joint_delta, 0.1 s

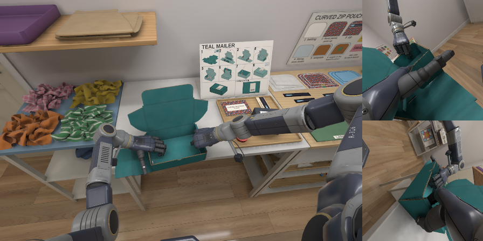R joints 39 90 -138 83 8 18 30, 511 -137 853, 46 8 -88, -14 99 2, 5, tips 15 28 125, 23 48 125, 6 48 124, -10 44 55, -23 41 51. L joints -3 30 11 57 45 -92 -99, 501 70 809, 4 -24 -97, 4 97 -24, 25, tips 119 -43 48, 23 -82 104, 5 -86 106, -13 -77 105, -32 -69 91. Torso joints 629. Base. Head -7 49. Camera 108 -10 1488, 66 -8 -75, -12 -99 0

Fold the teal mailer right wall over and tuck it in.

R498471499467496517493495t500513496i499495498m500497498r500500502l501500500 L500504497483491508498499t500500500i500501501m500501502r500500501l500499500 B500500500 E501500
